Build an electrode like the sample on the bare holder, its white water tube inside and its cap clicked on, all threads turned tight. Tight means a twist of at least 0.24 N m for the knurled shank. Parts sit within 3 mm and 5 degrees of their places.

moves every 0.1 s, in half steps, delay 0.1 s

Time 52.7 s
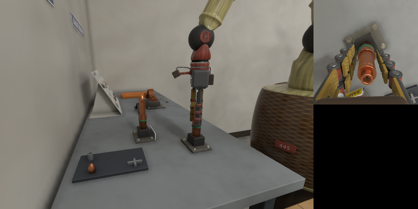C515 R533554384501600500489500401041e589396390

hold
hold
R503498500
hold
hold
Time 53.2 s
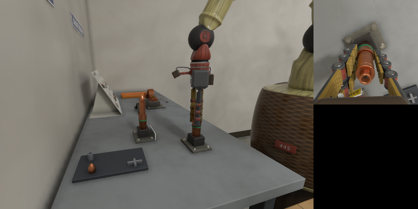C515 R533554384501600500489500401031e589396390

R503498503501506501500
R503498503501544501500
R502498504500590500500
R502498504501616499500
R503498503501624499500
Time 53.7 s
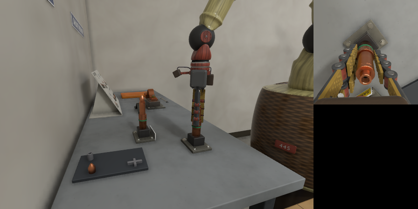C515 R533554384500600500460500409030e589396390

R503498503503624500500
R503498503503624500500
R501498501501622499500
R501498501500622500500
R501498501500622500500
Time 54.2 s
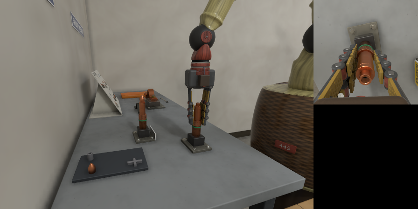C515 R533554384500600500400500495030e589396390

R501498501500622500500
R501498501500622500500
R499498501500622500500
R499498501500624500500
R499498501500624500500
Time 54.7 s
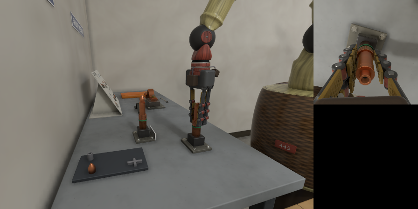C515 R533554384500600500450500587030e589396390

R499498501500622500500
R499498501500622500500
R499498501501622501500
R499498501501622501500
R497498503501622501500
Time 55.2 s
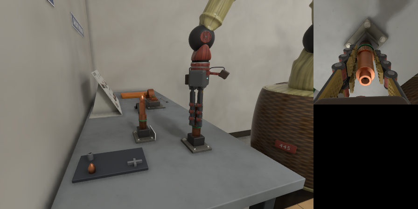C515 R533554384500600500555500584030e589396390

R497498503501622501500
R499498504503622500500
R499498504501622501500
R499498504500622500500
R499498504500624500500
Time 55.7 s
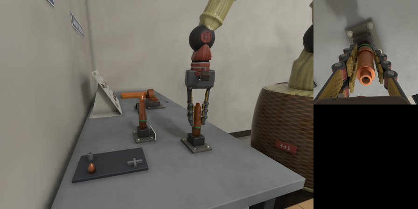C515 R533554384500600500599500490030e589396390

R499498504501624501500
R499498504503618500500
R500496503503592500500
R502496504501558501500
R502496504501528501500
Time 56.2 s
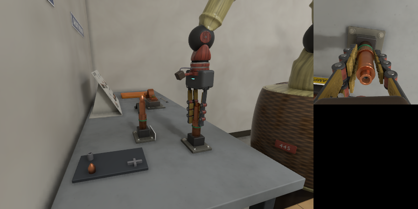C515 R533554384501600500548500412030e588396390

R502496504501510501500
hold
hold
R501498501500500500500
hold
hold
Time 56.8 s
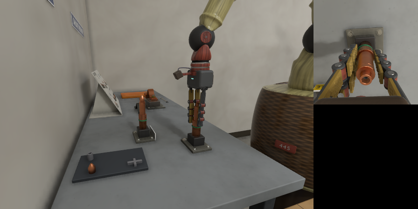C515 R533554384500600500530500405030e589396390

hold
R501498501500500500500
hold
hold
hold
R501498501500500500511
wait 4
R503496500
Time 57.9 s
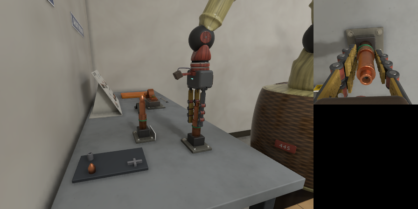C515 R533554384500600500530500404038e588396390

R503496500500492500500
R503496500500454500500
R503496503500414500500
R503496503500394500500
R501496501499392501500
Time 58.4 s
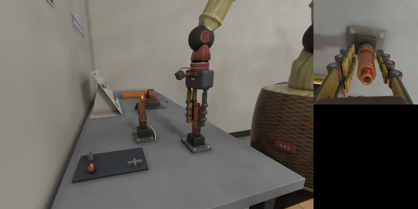C515 R533554384500600500557500418041e589396390

R503498500499392501500
R503498500500392500500
R503496500500392500500
R503496500500392500500
R503496500500392500500
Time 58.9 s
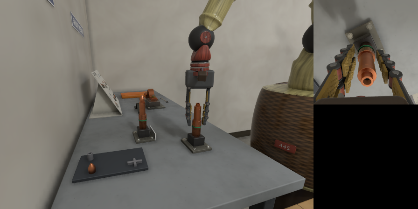C515 R533554384500600500600500502041e589396390

R503498500500392500500
R501498501499392501500
R501498501499390499500
R503496500500390500500
R503496500500398500500
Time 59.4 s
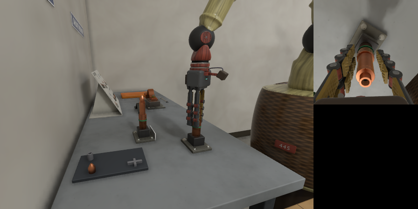C515 R533554384500600500554500584041e589396390

R503496500500436500500
R503496500500476500500
hold
R503498500
hold
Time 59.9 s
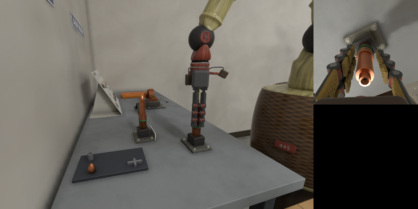C515 R533554384500600500509500600041e589396390

hold
R503496500500500500460
hold
hold
hold
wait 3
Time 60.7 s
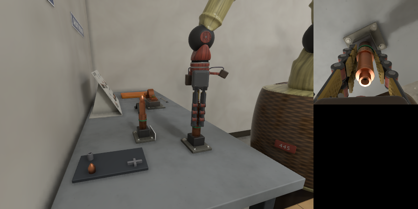C515 R533554384500600500509500600031e589396389

hold
R501498501500526500500
R501498501500572500500
R501498501500608500500
R501498501501620501500
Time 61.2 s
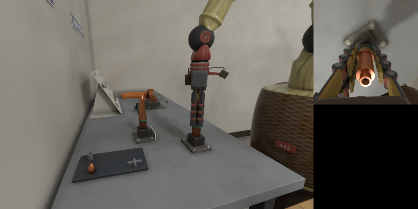C515 R533554384500600500531500595030e589396390

R501498501501614501500
R501498501501600501500
R500498500500584500500
R500498500500566500500
R500498500500556500500
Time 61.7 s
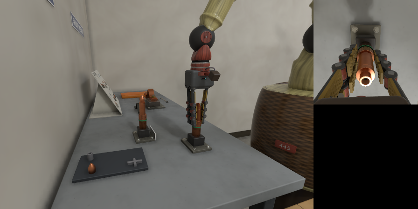C515 R533554384500600500593500537030e589396390

R500498500500552500500
R499498501500552500500
R499498501500554500500
R499498501501548501500
R500498503501534501500
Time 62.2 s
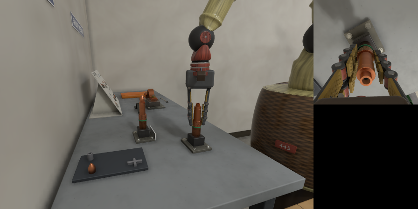C515 R533554384501600500598499482030e588396390

R500496503501522501500
R500496503500518500500
R500496503500518500500
R500496503501518501500
R501496501500494500500
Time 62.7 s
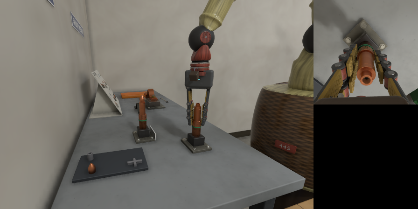C515 R533554384500600500592499461031e589396390

hold
hold
hold
hold
R501498501500504500500
R501498501500508500500
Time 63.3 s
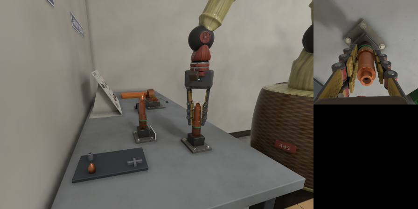C515 R533554384501600500593499462030e588396390

R501498501500514500500
R503498500501516501500
R501498499501514501500
R500496500500510500500
hold
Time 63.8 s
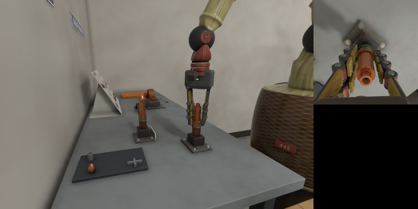C515 R533554384501600500589500454030e589396389

hold
R500496500499506501500
R500496500499510501500
hold
hold
